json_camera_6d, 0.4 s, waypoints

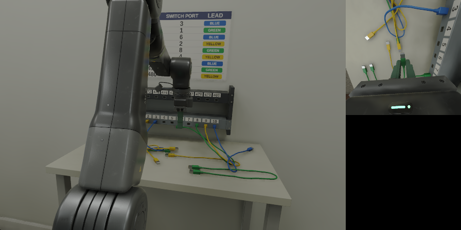R 29 37 849, -2 93 36, 7 -35 93, 13. Base. Camera 1144, 3 -98 -22
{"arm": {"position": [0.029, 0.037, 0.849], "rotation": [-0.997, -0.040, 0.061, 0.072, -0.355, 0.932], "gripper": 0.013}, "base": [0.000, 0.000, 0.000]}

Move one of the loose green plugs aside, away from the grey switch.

{"arm": {"position": [0.032, 0.046, 0.786], "rotation": [-0.880, 0.079, -0.469, -0.472, -0.264, 0.841], "gripper": 0.000}, "base": [0.000, 0.000, 0.000]}
